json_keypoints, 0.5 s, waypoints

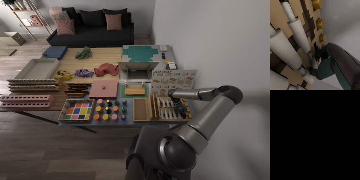R 400 -105 36, -65 -18 -74, 38 -92 -11, 14, tips 16 26 124, 16 65 125, 6 45 63, -10 43 56, -22 42 51. Camera 7 180 868, 49 20 -84, 38 -92 0
{"arm": {"points": [477.6, -83.5, 124.9, 393.2, -89.8, 38.1, 406.1, -121.1, 34.5], "thumb": [16.2, 26.2, 124.1], "index": [15.5, 65.3, 125.4], "middle": [6.4, 45.2, 62.7], "ring": [-10.4, 43.2, 55.8], "little": [-22.1, 42.0, 50.6]}}

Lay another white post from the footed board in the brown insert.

{"arm": {"points": [503.6, -60.1, 197.5, 426.0, -63.7, 104.5, 438.7, -95.2, 101.3], "thumb": [16.1, 26.6, 123.9], "index": [15.5, 66.3, 125.4], "middle": [6.4, 43.4, 72.0], "ring": [-9.9, 40.6, 62.0], "little": [-21.3, 39.6, 57.0]}}
